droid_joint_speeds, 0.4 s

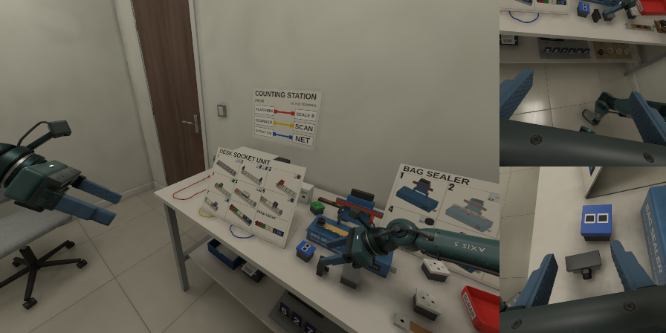R joints 78 66 -102 90 -54 31 -57, 537 -285 82, 44 58 -69, 80 -60 0, 62. L joints 59 58 -27 102 -68 90 -17, 455 225 342, 15 -74 -66, -89 -40 24, 110. Torso joints 402. Base. Camera 121 -8 564, 91 -8 -41, -9 -100 0

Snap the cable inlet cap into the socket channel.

[-0.16, -0.11, 0.02, -0.08, 0.03, -0.13, -0.08, 0.43, 0.00, 0.00, 0.00, 0.00, 0.00, 0.00, 0.00, 0.00, 0.000, 0.000, 0.000, 0.000]
